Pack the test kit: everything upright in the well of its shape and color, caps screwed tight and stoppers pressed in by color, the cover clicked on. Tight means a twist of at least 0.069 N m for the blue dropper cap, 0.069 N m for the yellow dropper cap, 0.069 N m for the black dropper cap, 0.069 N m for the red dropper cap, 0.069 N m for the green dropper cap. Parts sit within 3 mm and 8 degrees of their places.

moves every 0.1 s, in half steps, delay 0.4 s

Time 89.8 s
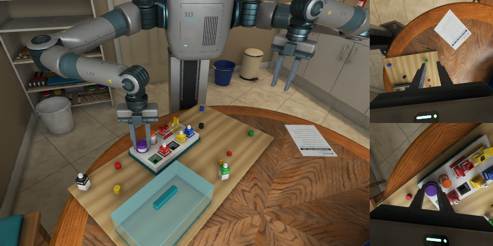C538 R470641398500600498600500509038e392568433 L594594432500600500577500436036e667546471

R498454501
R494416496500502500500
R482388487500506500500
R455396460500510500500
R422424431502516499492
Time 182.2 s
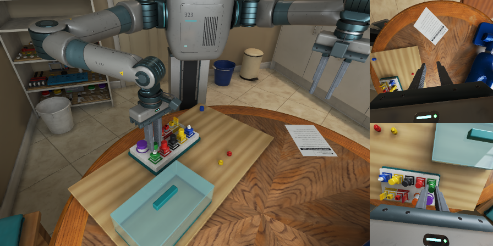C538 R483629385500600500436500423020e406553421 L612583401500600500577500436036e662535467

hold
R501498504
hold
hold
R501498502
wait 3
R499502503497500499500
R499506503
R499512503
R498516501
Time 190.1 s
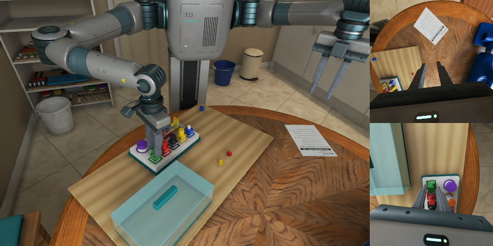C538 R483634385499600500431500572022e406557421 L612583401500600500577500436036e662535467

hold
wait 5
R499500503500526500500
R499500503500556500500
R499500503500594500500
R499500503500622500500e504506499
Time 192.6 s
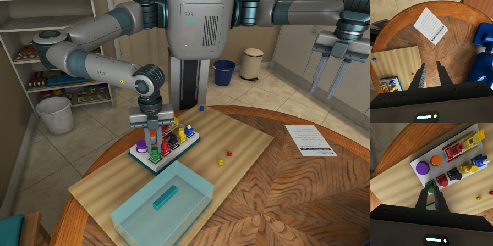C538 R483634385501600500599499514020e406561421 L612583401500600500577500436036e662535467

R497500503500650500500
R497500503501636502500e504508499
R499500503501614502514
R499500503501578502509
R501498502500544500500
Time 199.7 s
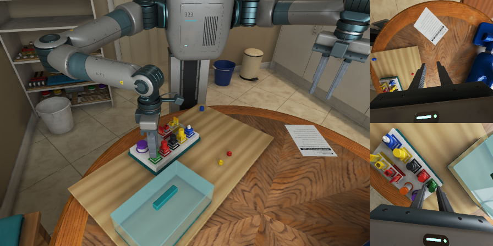C538 R483634385501600500501500400031e405564422 L612583401500600500577500436036e662535467

R503418507500486500500
R510392520500468500500
R527402554500434500500e513448489
R546434592501400502500
R561478620501374502500
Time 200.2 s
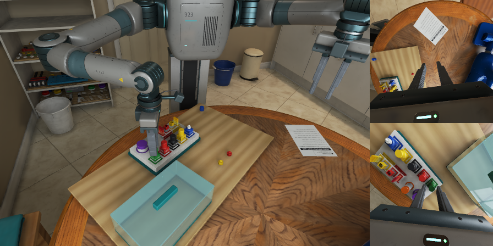C538 R483631386501600500501500400035e405563422 L612583401500600500577500436036e662535467

R569508634501360502500
R571528640501354502500
R572538644500352500500
R572540644502354499500e569524467
R572540644502354499500
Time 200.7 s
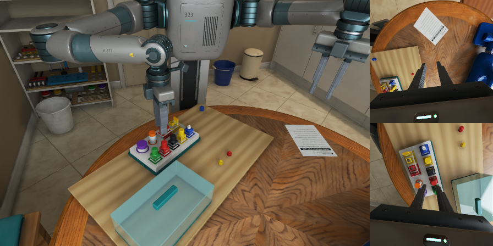C538 R490618398500600499551499414035e407555420 L612583401500600500577500436036e662535467

R572540644503354501500
R572540644503354501500
R572538644502354499500
R572538644502354499500
R572538644502354499500
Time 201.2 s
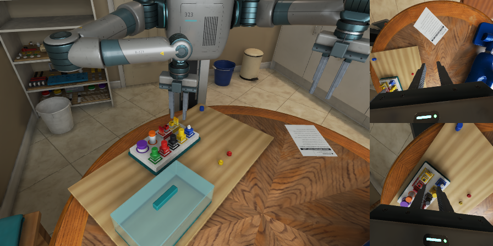C538 R503625425500600499600500493035e418559415 L612583401500600500577500436036e662535467

R571540642502354499500
R571542642502354499500
R567544635502360499500
R555542610502384499500
R537540580500416500500
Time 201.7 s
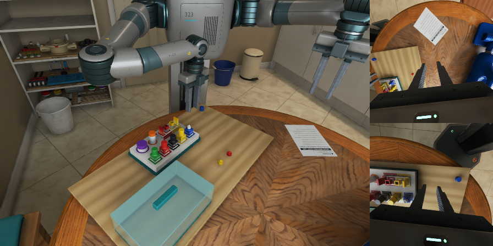C538 R517633452500600500563501578035e443566408 L612583401500600500577500436036e662535467

R520528548499450498500
hold
hold
R499500503502498499500
R499500503
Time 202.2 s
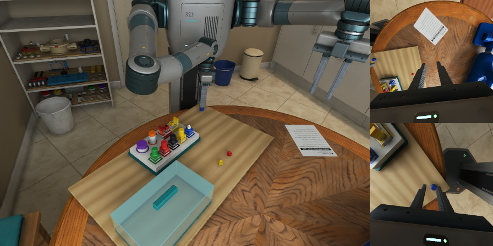C538 R528641473499600500489500599035e474573408 L612583401500600500577500436036e662535467

hold
R498502501
R498512501
R497526499
R497538499
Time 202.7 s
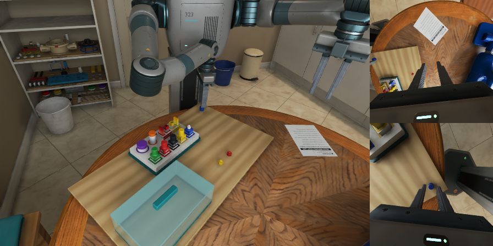C538 R529642475500600500482500598035e477575409 L612583401500600500577500436036e662535467

R496540501
R496532501
hold
hold
hold
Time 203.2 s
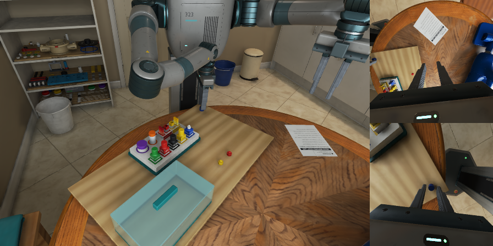C538 R529646474500600500482500598035e476577409 L612583401500600500577500436036e662535467

hold
R498498501500500500475
hold
hold
hold
hold
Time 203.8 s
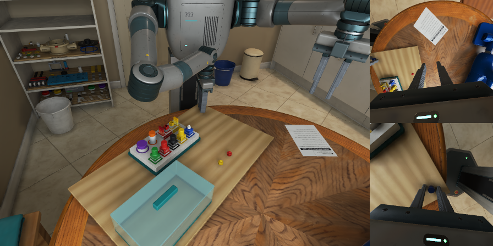C538 R529650474500600500482500598035e475580410 L612583401500600500577500436036e662535467

hold
R496486491499488498500
R491470478499470498500
R483456451500440500500
R476448426500414500500
R470446404500396500500
R467444397500388500500
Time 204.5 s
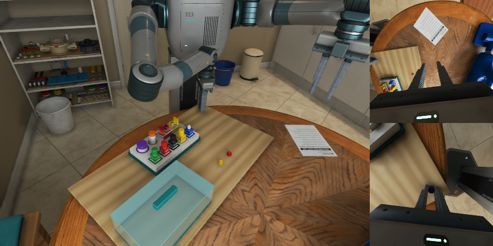C538 R529649474500600500481500598020e475580410 L612583401500600500577500436036e662535467

R466446393500386500500e398374492
R466446395500386500500e402382501
R466448395499386498500e405398510
R467450397499388498500
R467450397499388498500
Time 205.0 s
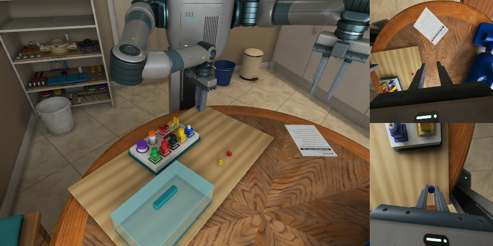C538 R525641461500600500435500576020e462562406 L612583401500600500577500436036e662535467

R466452395500388500500
R466458395498388501500
R466464395498390501500
R472488415497408499500
R479512440500434500500
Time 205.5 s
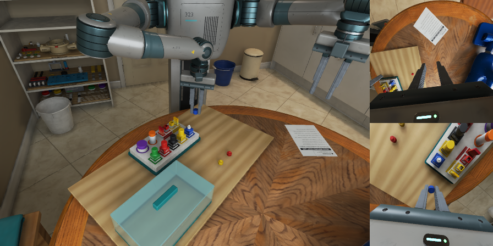C538 R519631441500600500401500512020e444544407 L612583401500600500577500436036e662535467

R485524467500462500500
hold
hold
hold
hold
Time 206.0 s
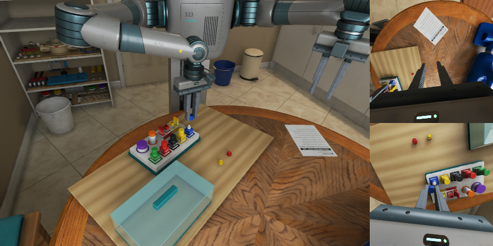C538 R514626423500600500414500450020e432539410 L612583401500600500577500436036e662535467

R499498503500498500500
hold
hold
hold
R499500503499500498500
R498502501
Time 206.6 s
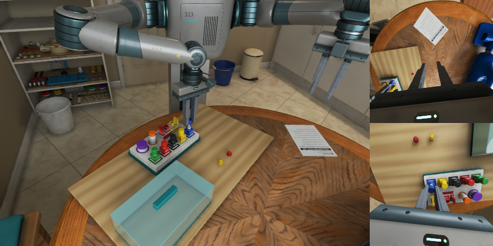C538 R513629421500600500418500443020e431541410 L612583401500600500577500436036e662535467

R498508501
R498512501
R498516501e504506499
R499518503
R499518503
R499516503
R499512503
